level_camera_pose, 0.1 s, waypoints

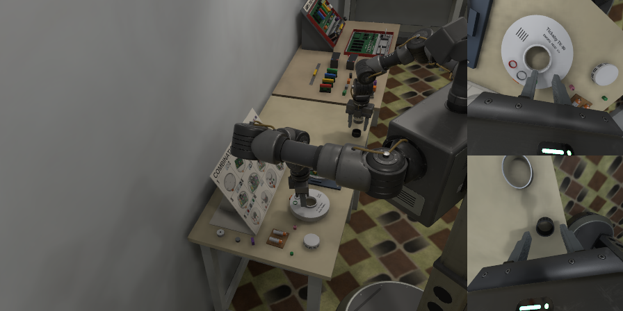R 458 1177 1522, 0 100 0, 88 1 -47, 58. L 158 1163 1078, 9 100 0, -7 0 -100, 30. Base. Camera 1227, -6 65 76, 100 9 0
R615794631500600500588501453058 L539791519509600500493500400030 B500500500

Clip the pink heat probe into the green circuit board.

L531793502501600500502500400030
